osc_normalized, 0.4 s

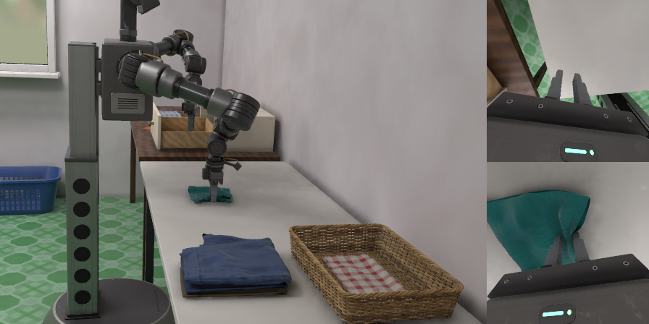R 362 -192 14, 0 7 -100, -1 -100 -7, 21. L 345 323 181, 0 0 -100, -35 -94 0, 21. Base. Camera -23 -2166 666, 24 94 -24, 97 -23 6

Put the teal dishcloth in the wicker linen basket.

[-0.001, 0.021, -0.003, 0.008, -0.003, 0.000, 0.79, 0.000, 0.000, 0.000, 0.000, 0.000, 0.000, 0.62, 0.000, 0.000, 0.000]
